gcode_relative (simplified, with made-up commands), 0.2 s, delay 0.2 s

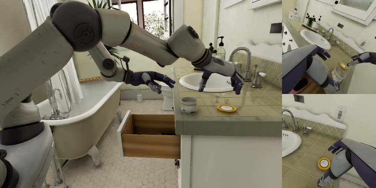R 782 -89 324, 26 35 -90, 89 -45 8, 102, tips 16 -8 137, 28 111 138, 5 111 138, -17 111 134. L 625 38 315, 53 -74 -42, -82 -58 -1, 92, tips 17 3 137, 27 -105 138, 5 -106 138, -11 -31 88. Camera 345 -586 527, 25 91 -33, 95 -29 -7

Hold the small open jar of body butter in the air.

T1 G91 G1 X6.3 Y1.1 Z-8.0 A0.2 B0.0 C-0.1 S101.7
T2 G91 G1 X7.5 Y-9.3 Z-11.7 A-0.6 B-0.9 C1.5 S92.0
